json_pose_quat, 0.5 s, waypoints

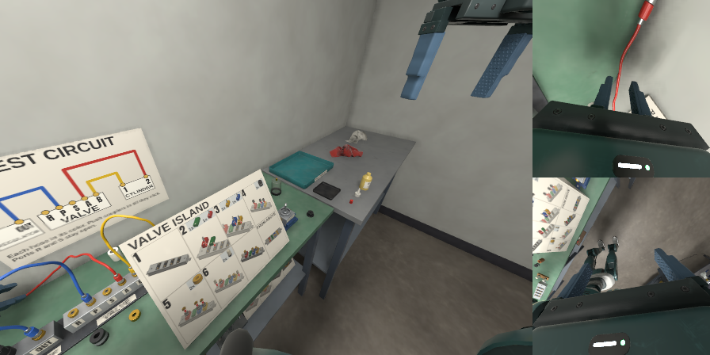R 366 -311 1400, 0 0 -100, 0 -100 0, 110. L 420 622 923, 67 11 -73, 53 61 58, 30. Base. Camera 117 -11 1436, 83 -11 -55, -13 -99 0
{"right": {"position": [0.366, -0.311, 1.400], "rotation": [0.000, -1.000, 0.000, 0.000], "gripper": 0.110}, "left": {"position": [0.420, 0.622, 0.923], "rotation": [0.302, 0.387, 0.846, 0.206], "gripper": 0.030}, "base": [0.000, 0.000, 0.000]}

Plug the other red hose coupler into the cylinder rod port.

{"left": {"position": [0.426, 0.626, 0.910], "gripper": 0.021}}
